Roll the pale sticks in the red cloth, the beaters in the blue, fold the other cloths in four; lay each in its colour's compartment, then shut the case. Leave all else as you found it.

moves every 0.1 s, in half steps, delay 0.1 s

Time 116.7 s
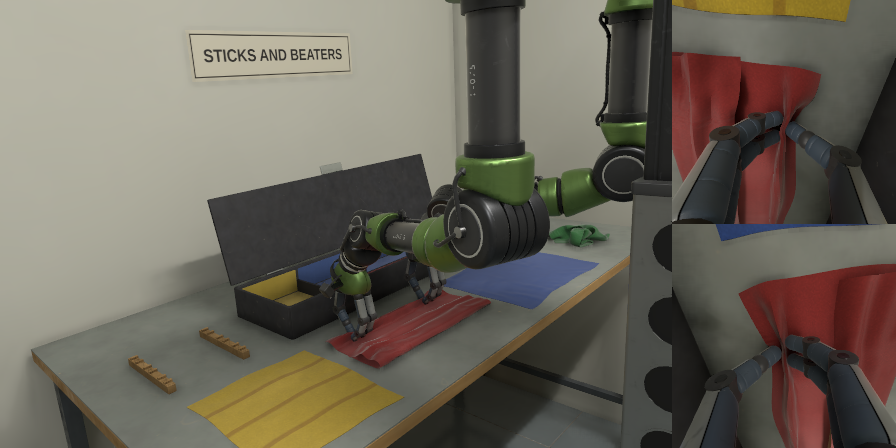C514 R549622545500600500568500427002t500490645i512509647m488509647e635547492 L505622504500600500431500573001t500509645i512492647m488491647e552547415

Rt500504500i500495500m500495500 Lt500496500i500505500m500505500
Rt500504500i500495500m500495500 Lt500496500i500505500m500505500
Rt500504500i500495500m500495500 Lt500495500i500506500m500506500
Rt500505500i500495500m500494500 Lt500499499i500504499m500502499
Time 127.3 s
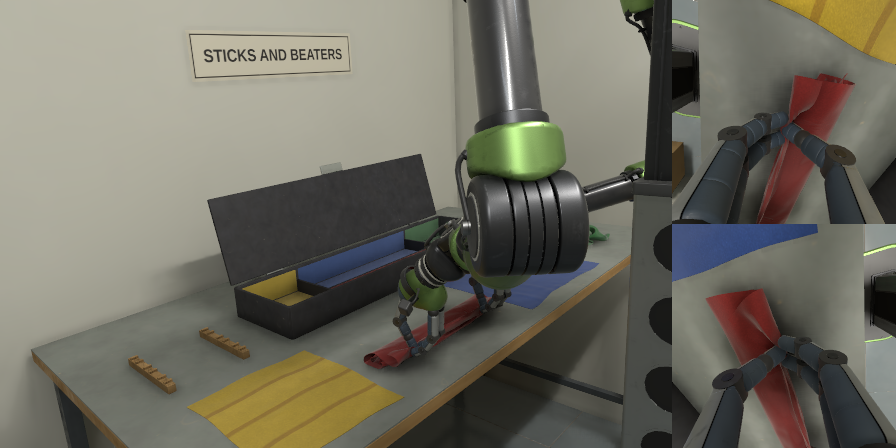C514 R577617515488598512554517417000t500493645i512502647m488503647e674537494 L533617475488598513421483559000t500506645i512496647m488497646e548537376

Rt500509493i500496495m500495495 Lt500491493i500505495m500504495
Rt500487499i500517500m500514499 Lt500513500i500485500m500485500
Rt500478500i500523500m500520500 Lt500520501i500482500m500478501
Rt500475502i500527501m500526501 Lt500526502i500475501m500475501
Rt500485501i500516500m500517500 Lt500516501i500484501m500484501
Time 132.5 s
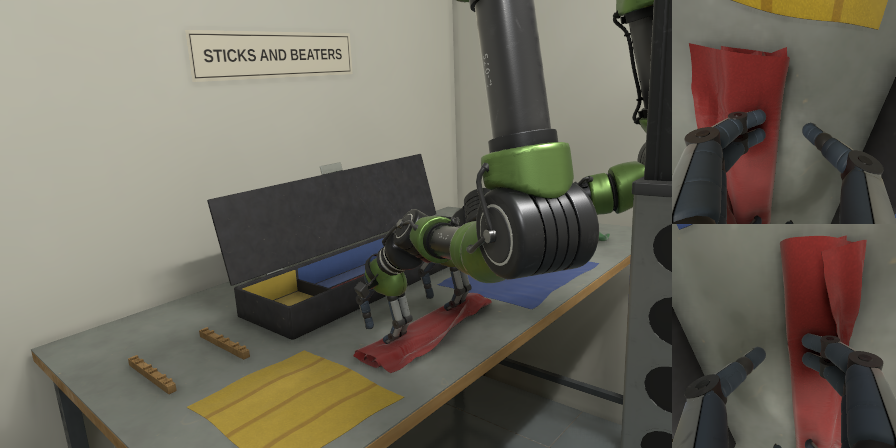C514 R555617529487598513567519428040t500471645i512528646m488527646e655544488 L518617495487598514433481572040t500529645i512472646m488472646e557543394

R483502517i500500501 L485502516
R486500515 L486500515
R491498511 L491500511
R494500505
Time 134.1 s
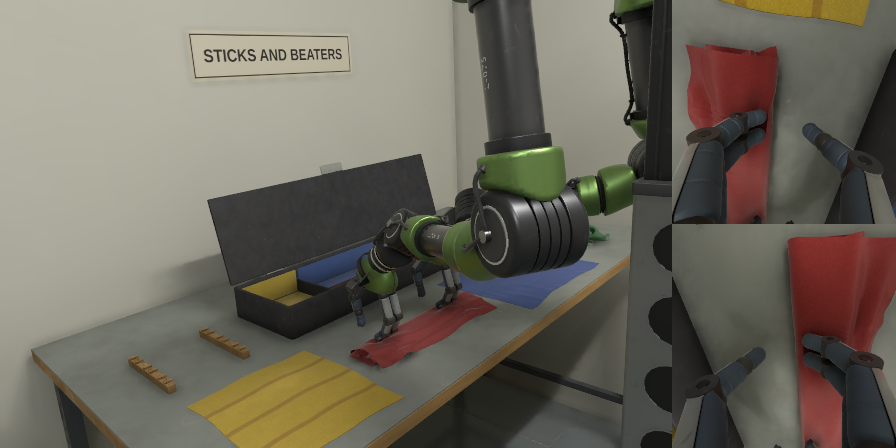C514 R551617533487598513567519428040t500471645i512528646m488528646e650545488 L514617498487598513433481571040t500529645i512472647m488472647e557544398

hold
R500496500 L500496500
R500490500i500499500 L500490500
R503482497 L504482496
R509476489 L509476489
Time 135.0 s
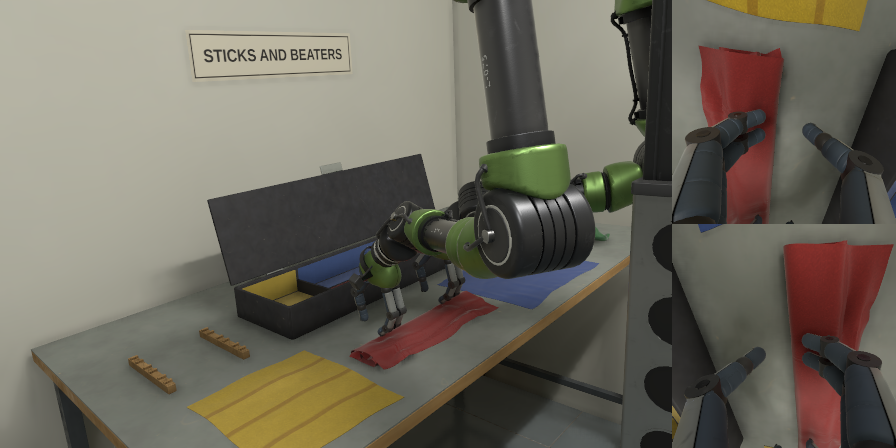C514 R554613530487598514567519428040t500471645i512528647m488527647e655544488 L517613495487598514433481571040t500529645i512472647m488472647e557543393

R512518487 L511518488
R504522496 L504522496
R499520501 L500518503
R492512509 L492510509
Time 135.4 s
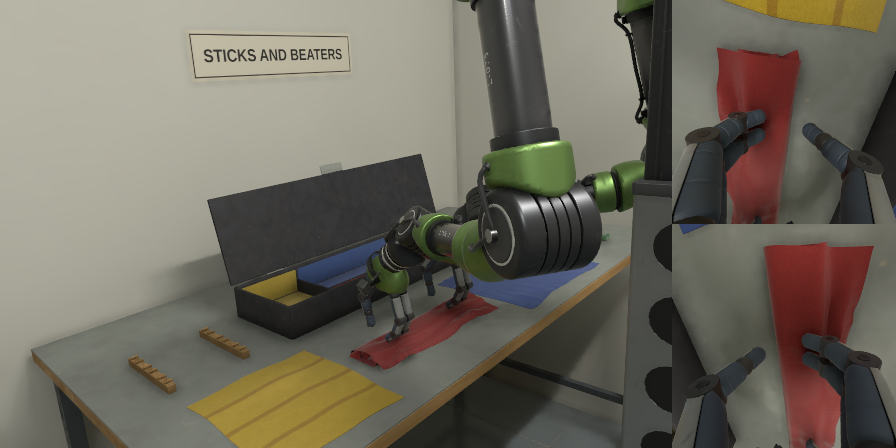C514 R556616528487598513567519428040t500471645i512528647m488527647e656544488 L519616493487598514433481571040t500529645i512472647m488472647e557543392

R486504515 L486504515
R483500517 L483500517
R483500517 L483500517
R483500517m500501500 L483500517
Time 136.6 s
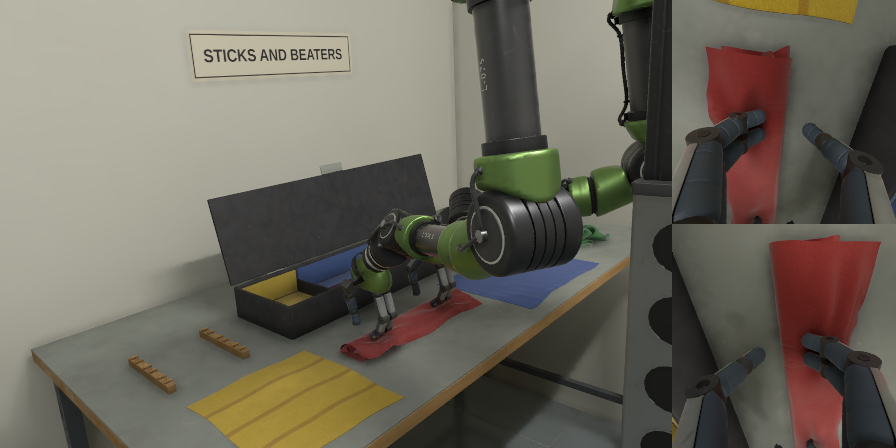C514 R548617536487598513567518428040t500471645i512528647m488528646e646546489 L511617502487598513433481571040t500529645i512472647m488472647e556545402

Ri500501499
hold
Ri500501500m500500501
hold
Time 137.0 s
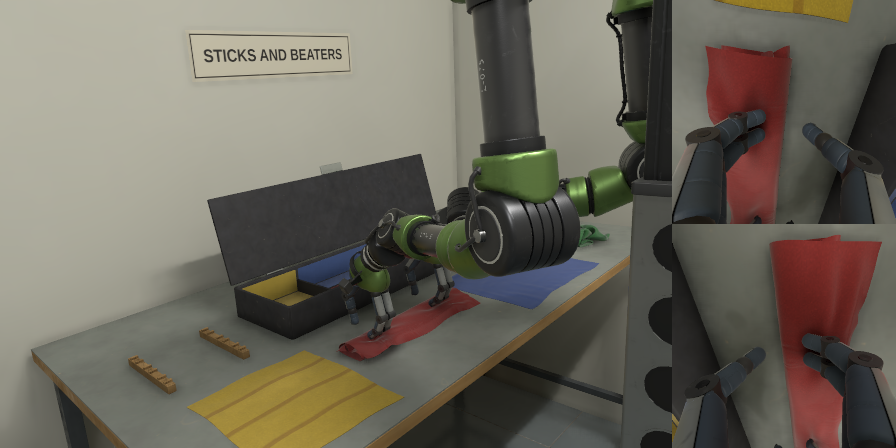C514 R548617536487598513567519428040t500471645i512528646m488529646e646546489 L511617502487598514433481571040t500529645i512472647m488472647e556545402

R503496497501500501500t500505500i500496500m500496500 L501496499t500495500i500505500m500505500
R506492498i500496500m500495500 L503492495501500501500
R513484494504500502500i500496500m500495500 L506484489503500503500t500495500i500505500m500505500
R520478490507500505500t500504500i500496500m500495500 L512478481507500505500t500495500i500505500m500505500
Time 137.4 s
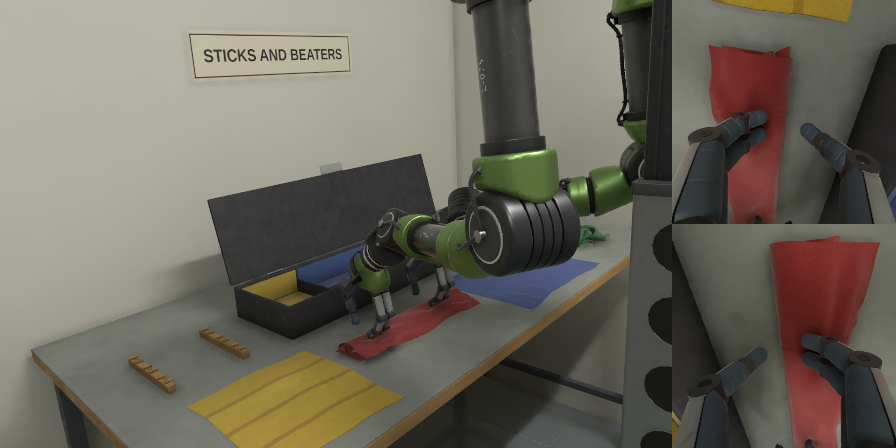C514 R548616536487598514567519428034t500475645i512526646m488525647e647545489 L511616502487598514433481571032t500525645i512476647m488476647e556545401

R531478486508500506500i500496500m500495500 L519478473508500506500t500494498i500505499m500505499
R542486484507500507500t500503500i500496500 L525486462508500506500t500498500i500503500m500503500
R551496485507500507500t500503500i500498500 L529496458507500507500t500494498i500505498m500505498
R553502485507500507500t500508498i500495499m500494499 L529506458507500507500t500502501i500499500m500499500
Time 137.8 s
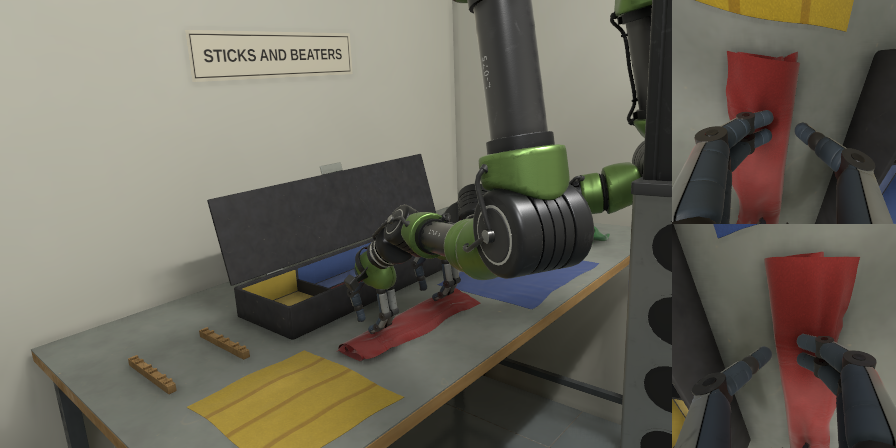C514 R553613534483597518566524429026t500478645i512522646m488520647e656543486 L514613497483597518433476571023t500520645i512480646m488480646e558543393

R546510486507500505500t500502500i500499500m500498500 L525512465507500507500t500501501i500499501m500499501
R532516491504500504500t500498500m500501500 L517518477i500498501m500498501
R519522494t500496501i500501501 L509522489
R509524498501500501500 L503524495
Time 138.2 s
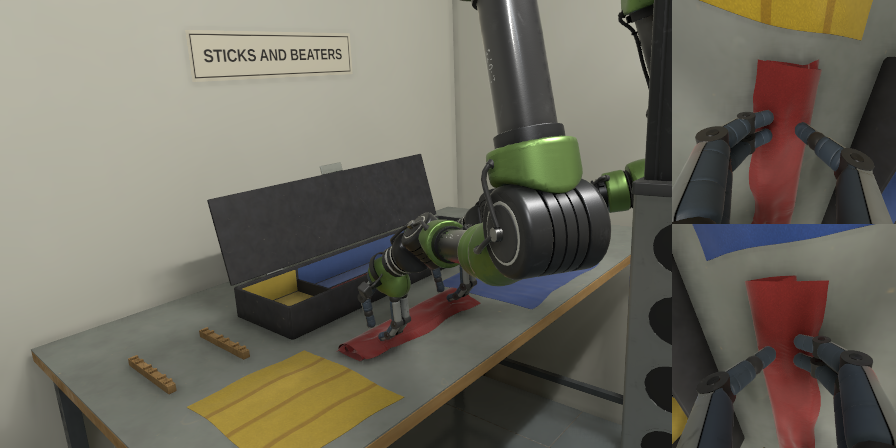C514 R560615532480596521566529430020t500482645i512520646m488518646e662542485 L518615492480596521434471570024t500521645i512480647m488480647e557541387

R503524497 L501522499
R501522499 L501522499
R502518496 L504518496
R507514493499500499500 L508514491
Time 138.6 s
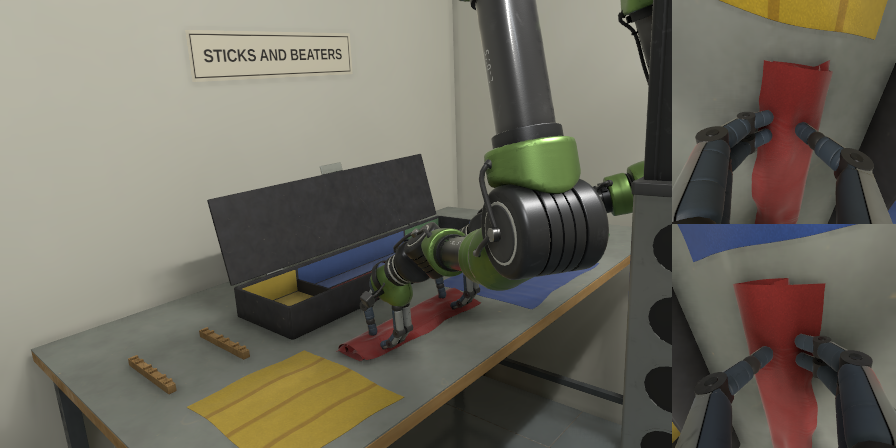C514 R561619532480596521565529430024t500479645i512520647m488520646e661542485 L518619491480596521434471570024t500521646i512480646m488480646e557542388

R511508488 L512506487499500499500
R515504484 L515502481
R518502481499500499500 L517502480497500497500
R518502481 L518502481
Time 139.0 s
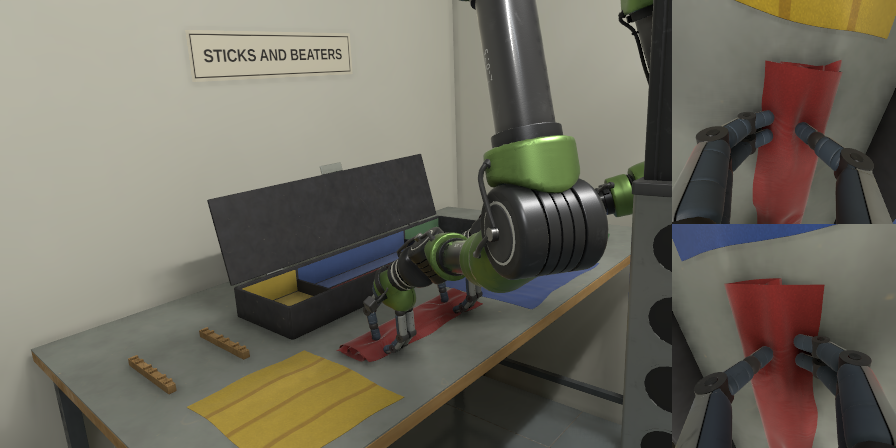C514 R563621530481596521566529430023t500479645i512519646m488519646e663541486 L520621489480596520434472570023t500521646i512481646m488481646e556541386

R518502481497500497500 L517502483
R518502481m500501501 L517502483499500499500i500498501m500498501
R518502481496500496500i500502500 L515502481497500497500
R518502481496500496500 L518502481496500496500
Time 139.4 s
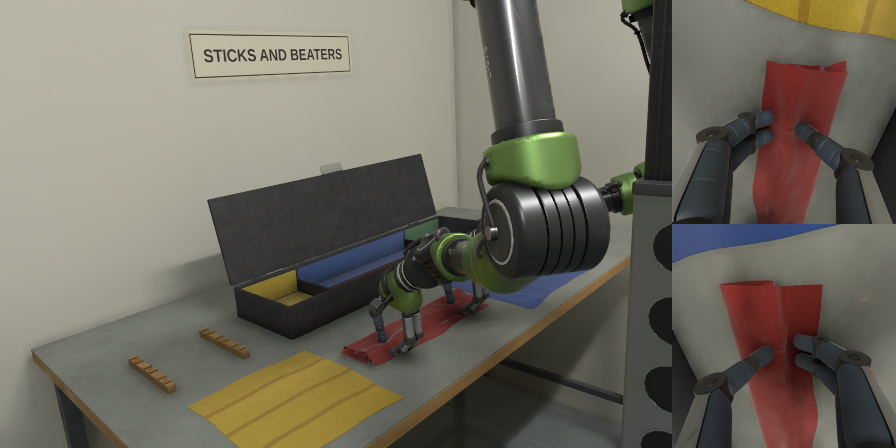C514 R565621528481596520566527430023t500479645i512519646m488519646e665540486 L523621487481596520434473570023t500521646i512481646m488481646e555540384

R518502481493500495500i500502501m500502501 L518502481492500494500
R518504481491500492500 L518504481491500492500i500498501m500498501
R517504480489500491500 L517504483489500491500i500498501
R518506481489500491500m500502500 L517504480491500490500
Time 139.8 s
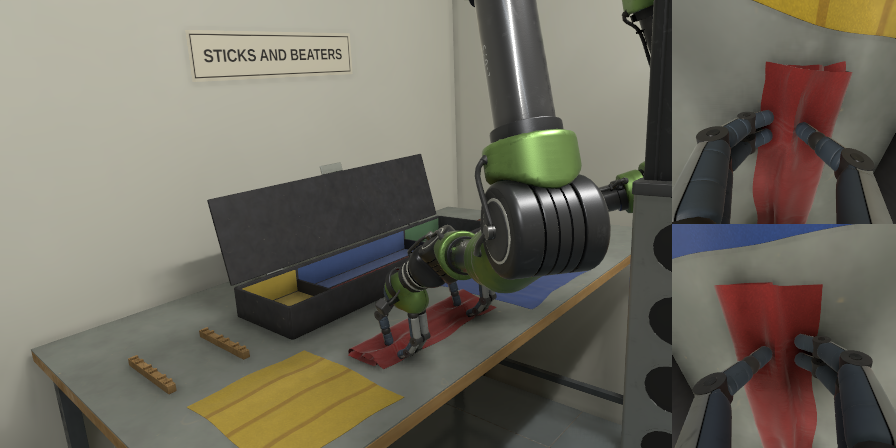C514 R569621524485597516567522429025t500478645i512520647m488519647e668539487 L526621483485598516433478571025t500522646i512480647m488480647e554539382

R517504483491500490500i500501500 L515506481489500491500i500499500
R512504487493500493500i500502500 L512504484
R508504491495500494500m500504501 L508504491493500495500
Ri500503501
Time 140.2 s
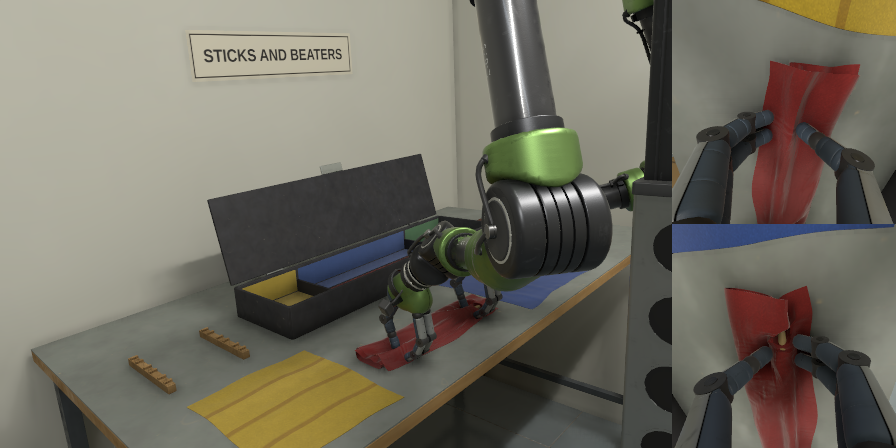C514 R571621521489599512567516428023t500479645i512518646m488519646e668539487 L528621481489599512432484572025t500522646i512480647m488480647e555539381

R503502497i500503501 L503504497t500498499
L501504499m500498500
Ri500503501m500504501 Lt500498500
Ri500504501
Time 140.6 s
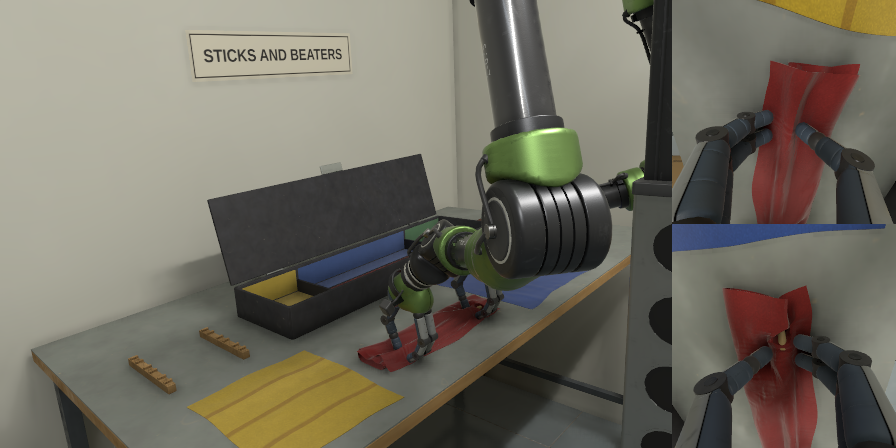C514 R572621521491599510568514428023t500479645i512519646m488519646e668539487 L529621480490599510432486572024t500521645i512480647m488480647e555539381

Rm500504501
hold
hold
R500498500m500504502 L500498500
R500494500t500500501 L500494500
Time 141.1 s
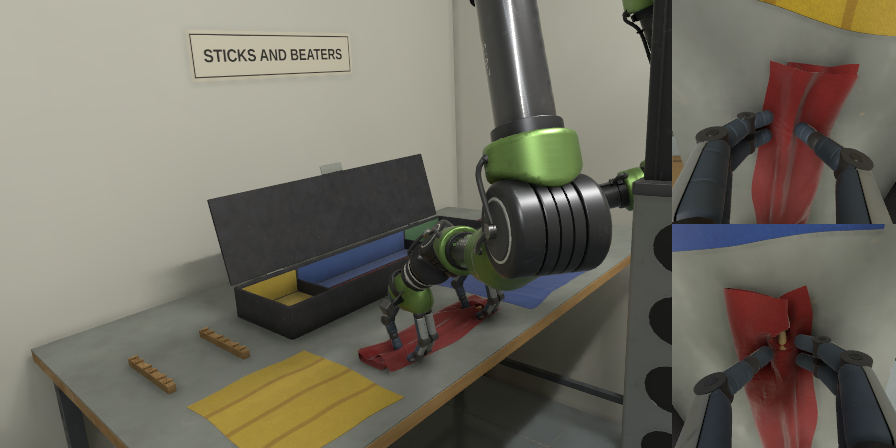C514 R572621521491599510568514428024t500479645i512520646m488520646e668539487 L529621480490599510432486572024t500521645i512480647m488480646e555539381

R500484500 L500484500
R499474501i500500501m500502501 L499474501500502497500i500501500m500501500
R496460504495500497500t500500499i500498500m500499500 L497460505498502494500t500501500
R494452508492500494500m500497499 L491452508493502493500
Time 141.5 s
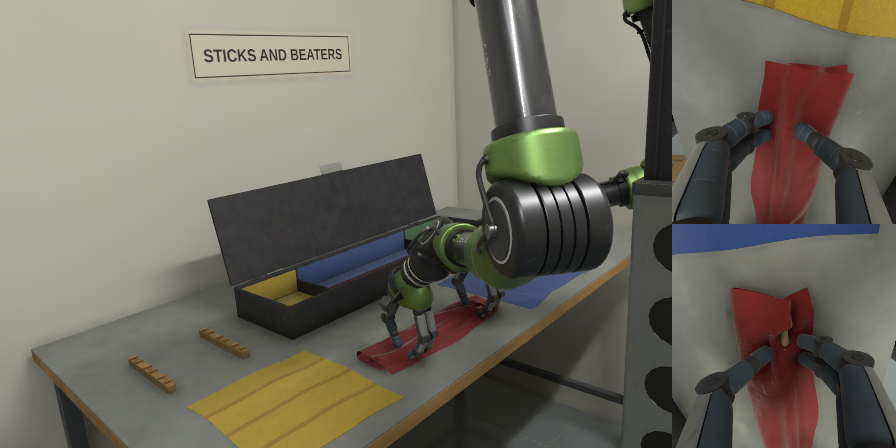C514 R572618521491599510568514428027t500479646i512522647m488523648e669539486 L529618480491599510432487572024t500520645i512480647m488479647e556539380

R491442511488500489500 L488442513488500489500
R489440512487500488500 L486440515487500488500
R488446511488500489500 L488446513488500489500
R491458508491498490500 L492460509489500491500
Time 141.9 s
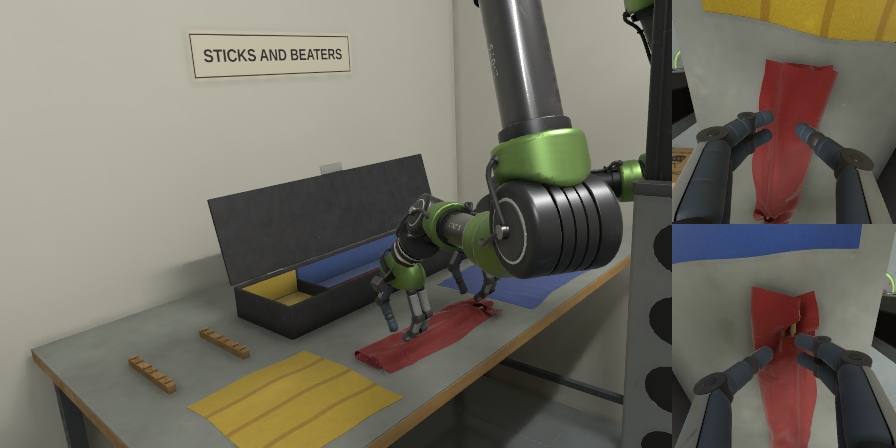C514 R570609522496600503568505427025t500479645i512521647m488521647e665540484 L527609482497600504432495573024t500521646i512480647m488480647e558540384

R496474504495498494500 L497476505
R499488501 L499488501497500497500
hold
hold
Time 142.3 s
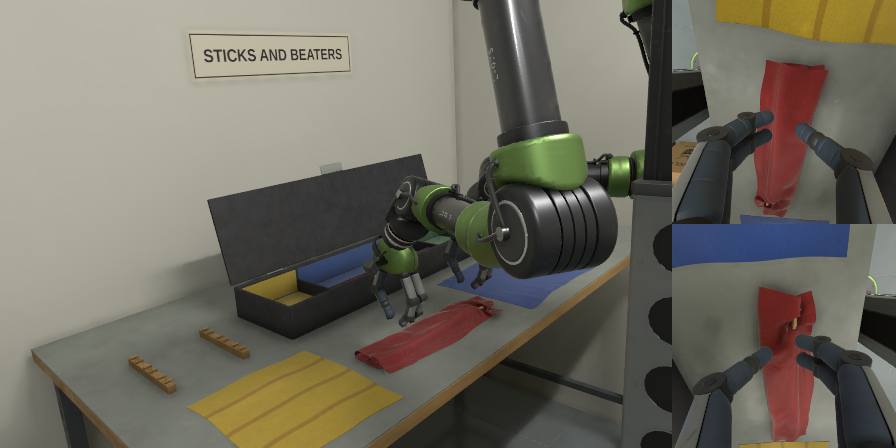C514 R569604523500600500569500427025t500479645i512521647m488521647e663541484 L526604483500600500432500573024t500521646i512480647m488480647e559541387

hold
R504500502500502500500 L503502497500492500500t500502500i500498500m500498500
R508500503500504500500 L504504499500484500500
R514498507500506500500 L507506496501472501500i500498500
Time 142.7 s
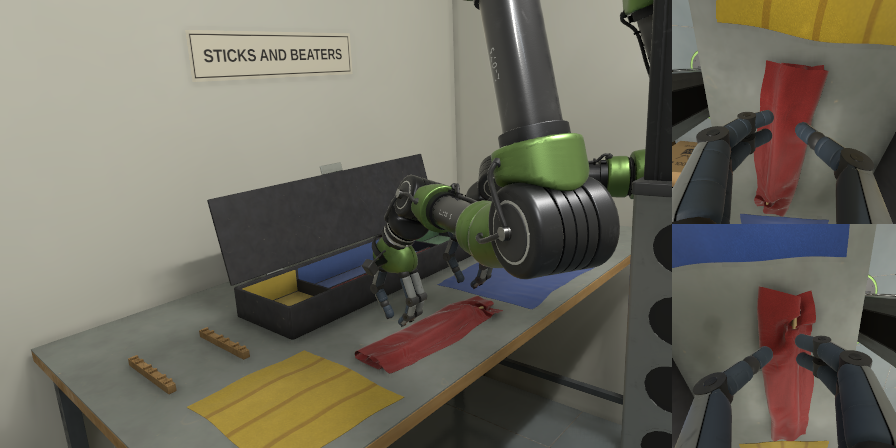C514 R570604523500600500568500427025t500479645i512521647m488521647e663541483 L526605483501600500430500572026t500522646i512480647m488479647e558541386

R517498507500508500500 L509508495504464502500
R519498510500508500500 L510508494504458502500
R521498508500508500500 L510508494504456502500
R519498510500508500500 L509508495503456503500
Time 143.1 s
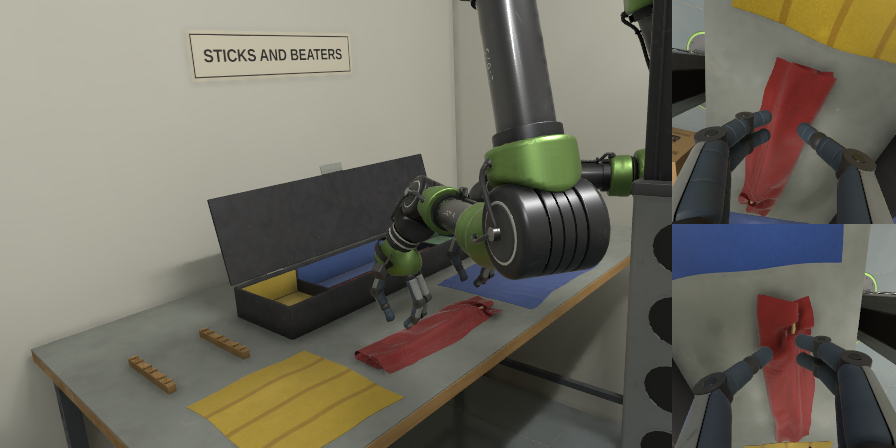C514 R572604525500600500565500424025t500479645i512521647m488521647e665540482 L528606482500600502417499556028t500523646i512478647m488478647e555541386

R519498510500508500500 L509508495503456503500
R519498510500508500500 L509508495503458503500
R519498510500508500500 L510510494503458500500
R521498508501508499500 L510510494503456500500
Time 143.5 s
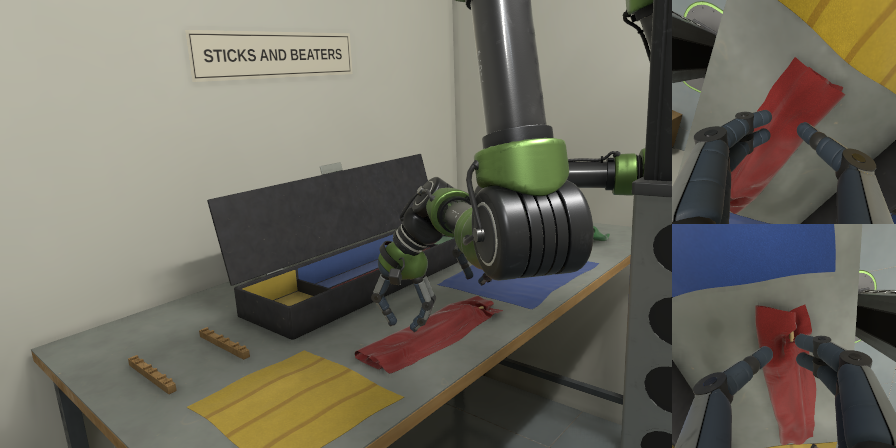C514 R576604527500600500562500421025t500479645i512521647m488521647e666539479 L529607481497600504405496532028t500523646i512478647m488478647e552542388

R522498510501508499500 L510510494501456501500
R521498508501508499500 L510512494500456500500
R519498510500508500500 L509514495500456500500
R519498510500508500500 L509514495499456499500
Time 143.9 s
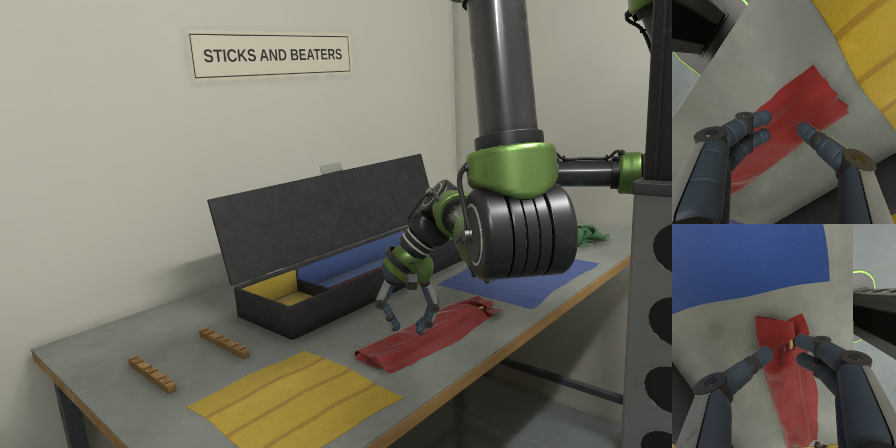C514 R579604528500600500558500419025t500479645i512521647m488521647e667539478 L531609480496600504401496510028t500523646i512478647m488478647e551543391

R521498511500508500500 L509514495499456499500
R519498510500508500500 L509516495497458497500
R519496510500508500500 L509518495497458497500
R519496510500508500500 L509518498499456496500
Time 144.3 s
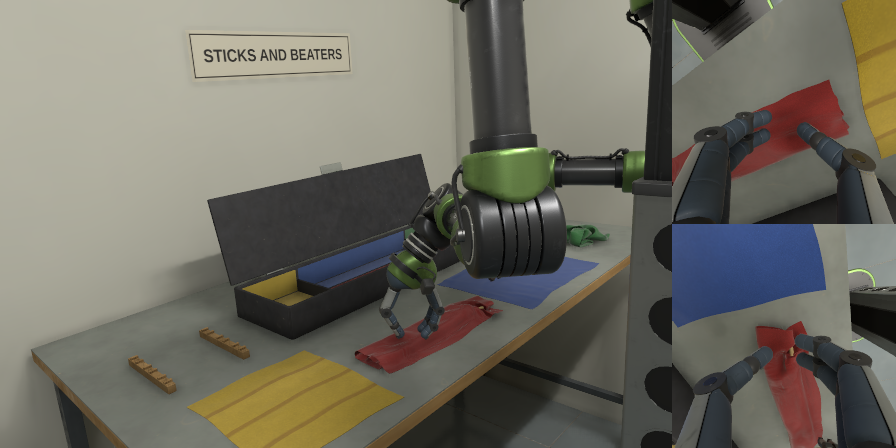C514 R582603530500600500554500416025t500479645i512521647m488521647e667538475 L532612479496600503402497481028t500523646i512478647m488478647e551544397

R519498510500508500500 L507518496499456496500
R519498510500508500500 L507518496499456496500
R521498508500508500500 L507518493496458496500
R517498507501506499500 L507516496496464496500
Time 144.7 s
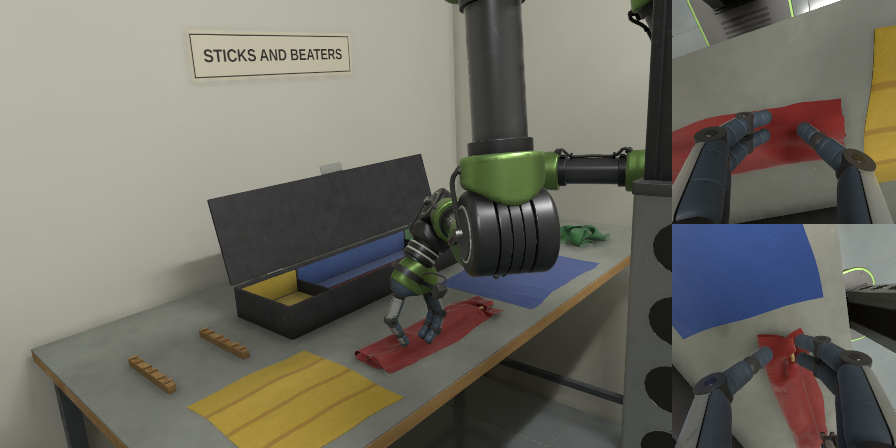C514 R586603532500600500550500413025t500479645i512521647m488521647e667537472 L534615479498600501410499456028t500523646i512478647m488478647e551545401

R514498504501506499500 L506512498497472497500
R508500503 L503506497499484499500
hold
hold
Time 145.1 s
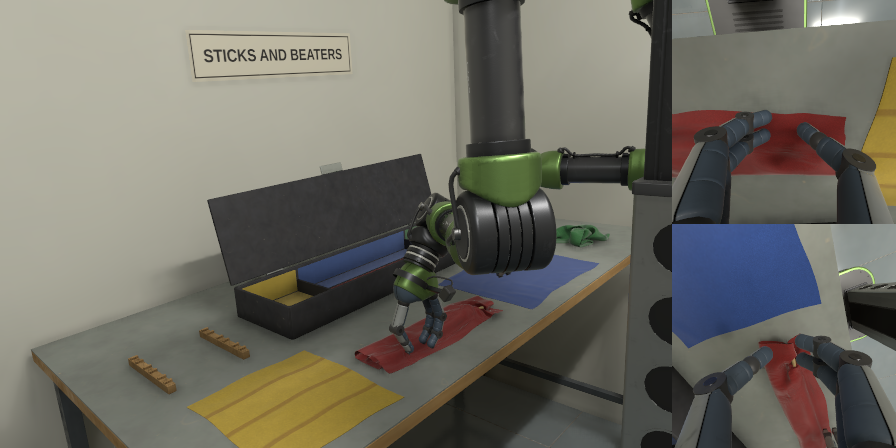C514 R588603533500600500547500412025t500479645i512521647m488521647e667537471 L534617478500600500418500443028t500523646i512478647m488478647e551546404

hold
L501510499
L501518499501500499500
L503522497
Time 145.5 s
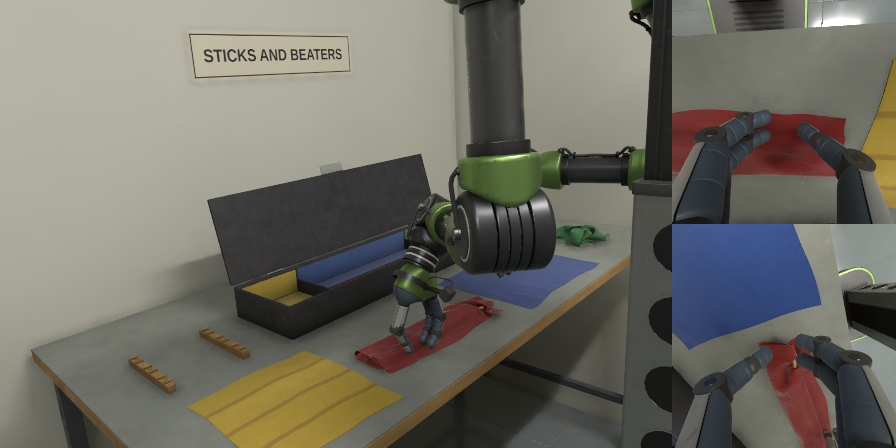C514 R588603533501600500547500412025t500479645i512521647m488521647e667537471 L535619478500600500418500443028t500523646i512478647m488478647e551546404

L501520499
L501516499
L500512497
L500508497
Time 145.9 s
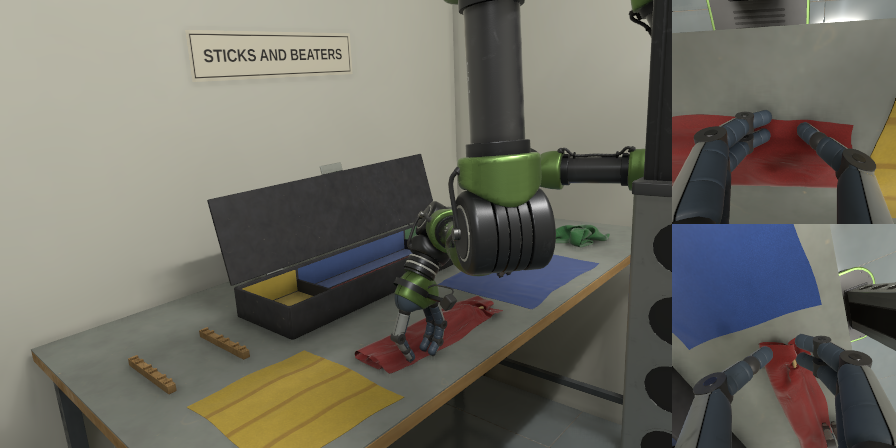C514 R588603533501600500547500412025t500479645i512521647m488521647e667537471 L535622478500600500418500442028t500523645i512478647m488478647e551546404

hold
hold
Lt500496500i500505500m500504500
Lm500505500
Lt500496500i500505500
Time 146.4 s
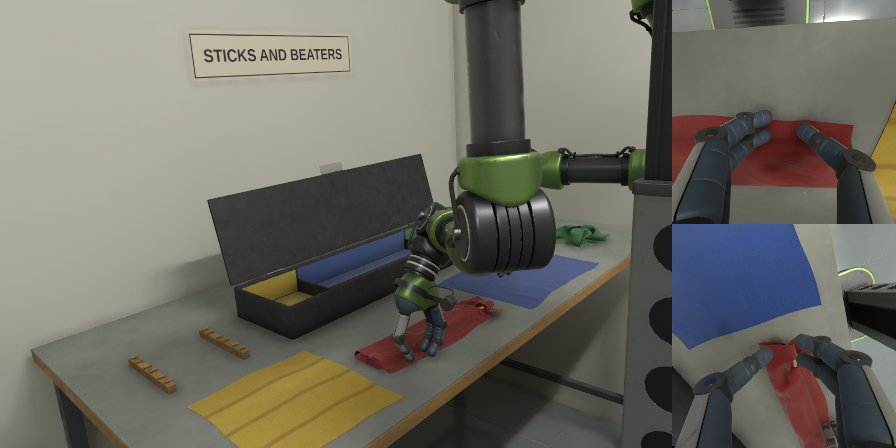C514 R588603533501600500547500412025t500479645i512521647m488521647e667537471 L535622478500600500418500442023t500521645i512481647m488480646e551546404

Lt500496500i500505500m500505500
Lt500496500i500505500m500505500
Li500505500
Lt500496501i500505500m500505500
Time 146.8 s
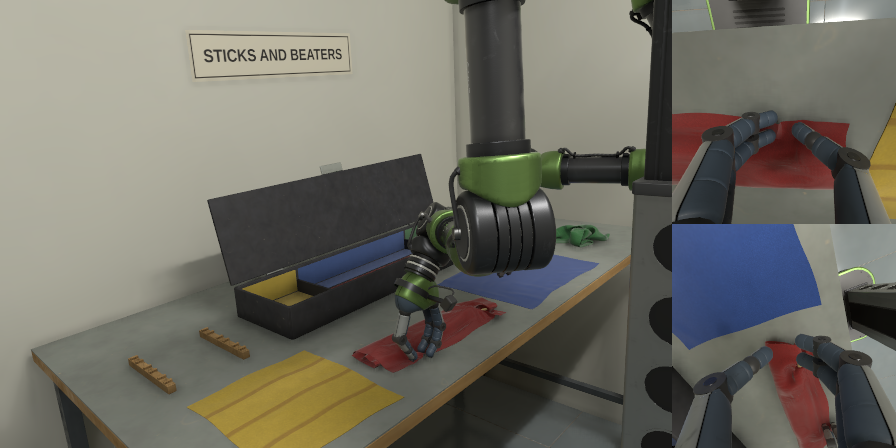C514 R588603533501600500547500412025t500479645i512521647m488521647e667537471 L535622478500600500418500442014t500516645i512486647m488485646e551546404

R499498499 L499504499i500505500m500505500
Lt500496501i500505500
Lt500496500i500505500m500505500
Lt500495500i500505500m500505500
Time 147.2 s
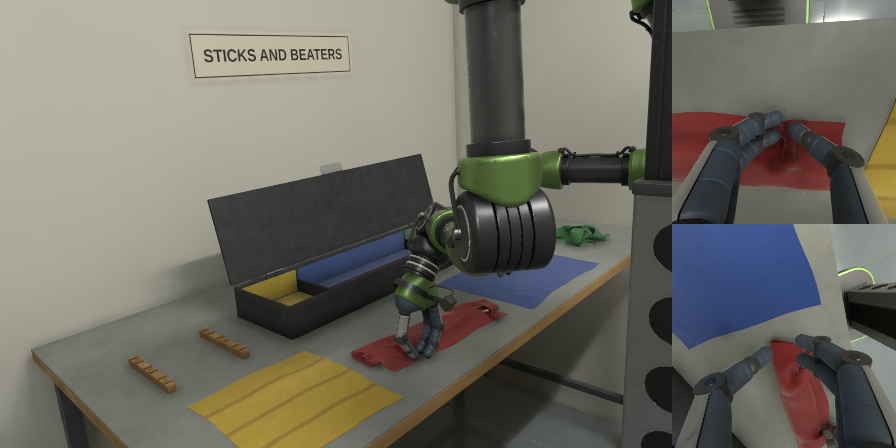C514 R588603533501600500547500412025t500479645i512521647m488521647e668537471 L535622478500600500418500442004t500512645i512491647m488489647e551546404

Lt500495500i500506500m500505500
Lt500496500i500506500m500505500
Lt500496501i500506500m500505500
Lt500496501m500505500
